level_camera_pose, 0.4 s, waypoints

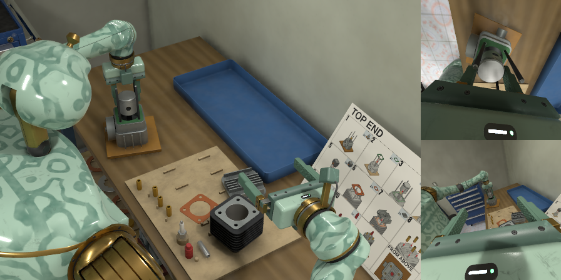R 110 720 770, -44 7 90, 90 9 43, 110. L -248 958 1343, 0 100 0, 94 0 33, 53. Base. Camera 1109, 0 64 77, 100 1 0
R528680443456507590590509543110 L438739586500600500594500533053 B500500500

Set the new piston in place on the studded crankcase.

R528680442 L438740586500600498593501536068
